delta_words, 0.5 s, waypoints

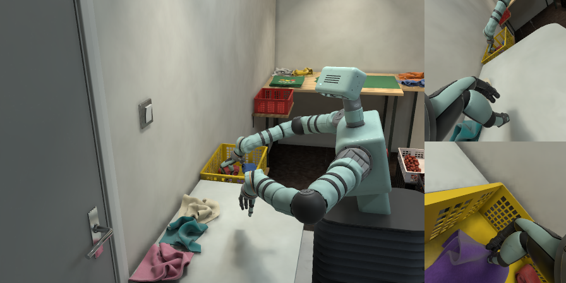R 44 922 1869, 4 100 -2, -97 4 23, 3, tips 3 23 104, 18 36 103, 3 41 106. L 103 785 1317, -1 100 6, 31 6 -95, 34, tips 13 -16 105, 18 -62 105, 3 -62 105. Base. Camera 997, -1 36 93, 100 3 0

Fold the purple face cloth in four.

R left 30 down 29 away 10 tipright 2 close 3t511526492i498489494m501491494 L right 0 tipaway 0t500500500i500500500m500500500 B500500500
